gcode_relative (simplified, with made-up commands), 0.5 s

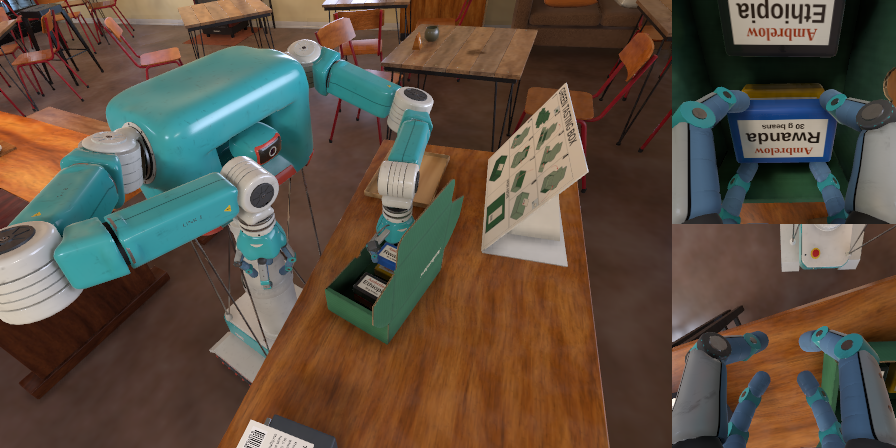R 337 -207 173, -9 0 -100, 73 68 -6, 39, tips 0 -26 123, 26 0 123, 0 26 123, -27 0 123. L 472 43 71, -1 1 -100, -72 -70 0, 77, tips 0 47 123, 45 0 123, 0 -44 123, -43 0 123. Base. Camera 768 -484 719, -49 56 -67, 79 60 -8

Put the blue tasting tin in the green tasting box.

T1 G91 G1 X0.3 Y0.0 Z-0.1 A0.0 B0.0 C0.0 S38.8
T2 G91 G1 X-0.2 Y-0.2 Z-24.2 A0.0 B0.0 C0.0 S61.9
T2 M100 (index) 0.8 0.0 0.0
